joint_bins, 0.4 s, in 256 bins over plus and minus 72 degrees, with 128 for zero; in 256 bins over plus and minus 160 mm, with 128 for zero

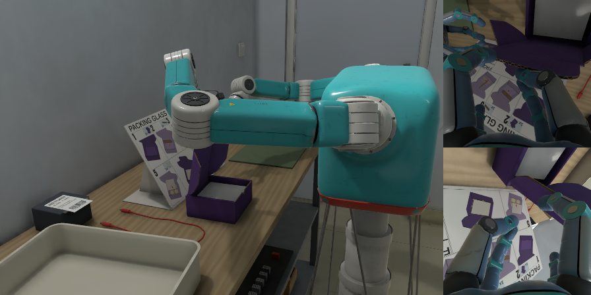R joints 59 50 -47 100 94 -62 -16, 500 -99 181, 15 68 -72, 29 67 68, 72, tips 0 -7 123, 40 0 123, 0 79 121, -9 0 124. L joints 84 45 -57 90 105 -78 19, 493 63 278, 2 -50 -87, -72 59 -36, 71, tips 0 6 123, 40 0 123, 0 -78 121, -8 0 124. Torso joints 472. Base. Camera -22 1080 584, 38 -87 -32, -92 -39 -3

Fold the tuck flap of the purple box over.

128 128 128 128 128 128 128 144 128 128 128 128 128 128 128 128 128 128 128 128 124 133 129 147 125 133 140 145 128 129 128 128 128 128 128 128 128 127 128 128 128 128 128 128
